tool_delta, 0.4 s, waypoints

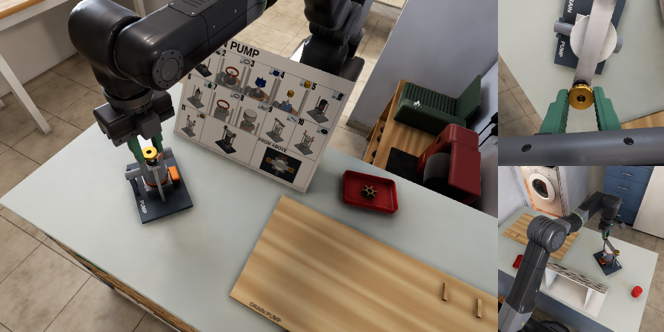R -153 431 342, 1 100 0, 71 0 71, 28. Base. Camera 646, 7 80 59, 100 -9 0

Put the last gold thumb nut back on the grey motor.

R500500508500500500491 B500500500
